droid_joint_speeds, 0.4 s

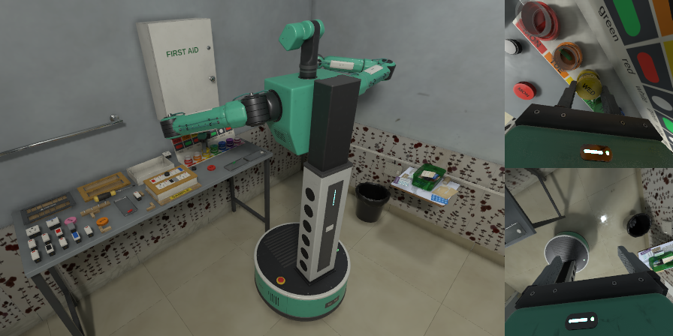R joints 105 79 -94 131 -81 97 -127, 406 -363 1074, 0 0 -100, -1 -100 0, 110. L joints 69 48 -88 89 -103 76 -81, 616 307 813, -1 0 -100, 84 -54 0, 47. Torso joints 654. Base. Camera -867 779 1605, 75 -40 -53, -49 -87 -3

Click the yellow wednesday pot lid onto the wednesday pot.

[0.00, 0.00, 0.00, 0.01, 0.00, 0.00, 0.00, 0.00, 0.01, 0.01, 0.00, 0.01, 0.00, 0.01, 0.00, 0.65, 0.001, 0.000, 0.000, 0.000]
